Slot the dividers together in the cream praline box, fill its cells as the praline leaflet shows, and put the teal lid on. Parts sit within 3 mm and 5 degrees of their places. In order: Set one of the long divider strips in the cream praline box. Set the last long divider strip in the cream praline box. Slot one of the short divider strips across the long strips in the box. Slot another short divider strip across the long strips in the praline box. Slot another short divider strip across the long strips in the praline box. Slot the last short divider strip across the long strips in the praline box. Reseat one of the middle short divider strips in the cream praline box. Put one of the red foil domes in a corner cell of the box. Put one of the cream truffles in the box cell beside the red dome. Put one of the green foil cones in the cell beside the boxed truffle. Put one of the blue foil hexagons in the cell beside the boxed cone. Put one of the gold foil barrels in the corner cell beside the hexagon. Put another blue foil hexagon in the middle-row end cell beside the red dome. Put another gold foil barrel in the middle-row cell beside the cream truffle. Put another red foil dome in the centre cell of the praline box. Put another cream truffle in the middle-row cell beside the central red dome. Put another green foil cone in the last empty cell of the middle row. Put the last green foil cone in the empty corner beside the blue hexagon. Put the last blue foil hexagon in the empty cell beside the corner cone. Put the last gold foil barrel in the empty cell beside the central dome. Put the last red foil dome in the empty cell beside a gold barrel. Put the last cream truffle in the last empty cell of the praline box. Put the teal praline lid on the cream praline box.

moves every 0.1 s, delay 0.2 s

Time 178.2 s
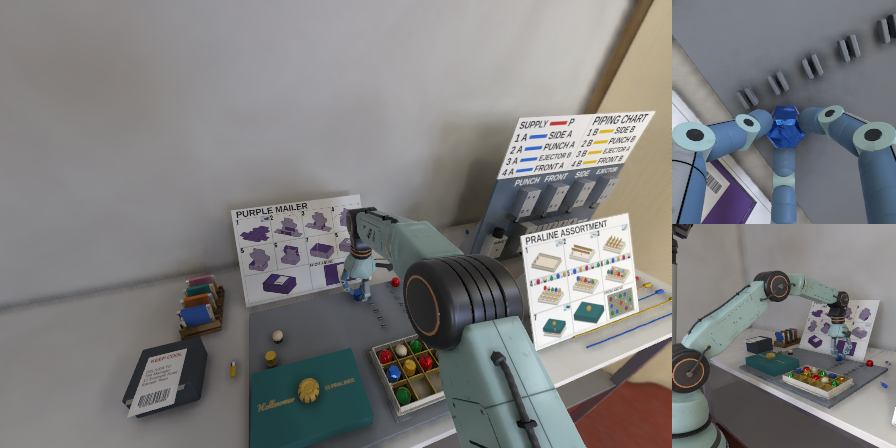C530 R518639386500600500436500423023t500481647i518510647m484509648e537556304

R505479489500503500500i495497498
R510479479499506500500
R515482468500509500500m505498498
R518488459500511500500
R520493454499512500500m505497497
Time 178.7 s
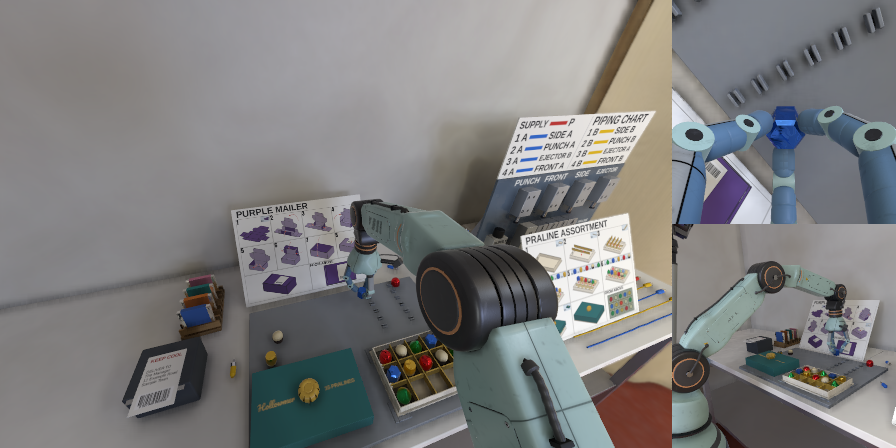C530 R522630378500600500430500429022t500482646i517510647m483509646e540545295

R520497453499513500500t500505498i494496497m506496497
R520500454499513500500i493496497
R520500454499512500500
R520500453499512500500
R520500454499512499500i494496497
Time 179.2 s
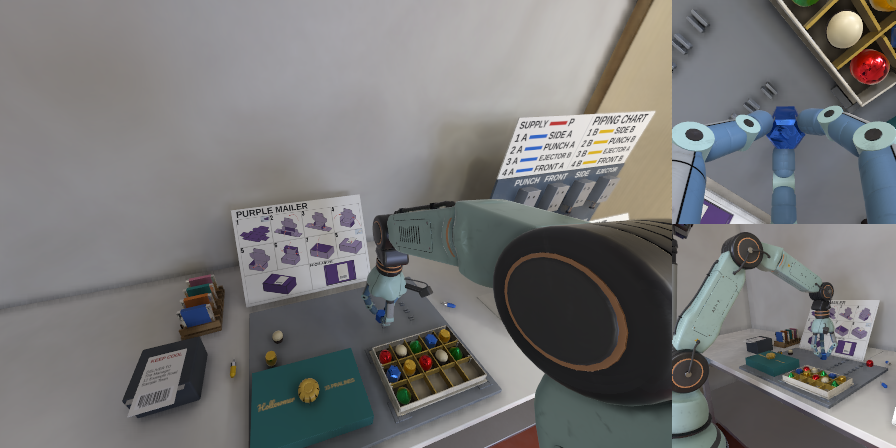C530 R533628353499600500415500447022t500482646i517510646m484509646e547527275

R521500454499512499500
R520501455499512500500
R519502457500511500500
R516504463500509500500
R512509473499506499500
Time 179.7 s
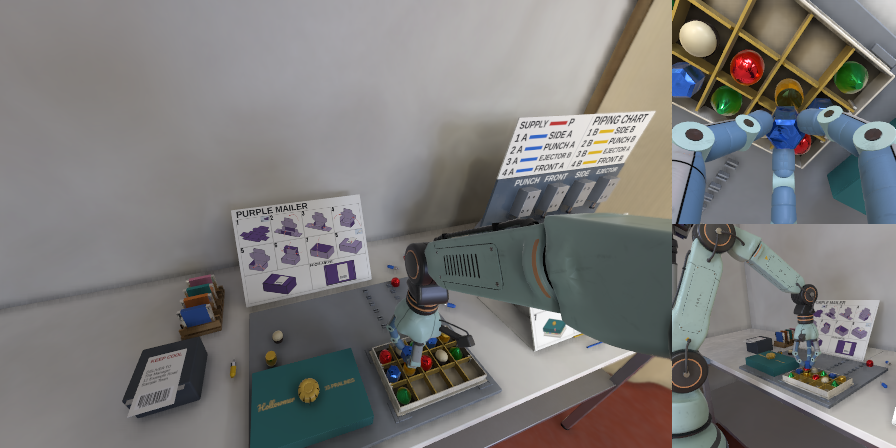C530 R544629328500600501405500467021t500482646i517510646m484509646e551517256

R507512484
R503513493
R501512498
R500507500
hold
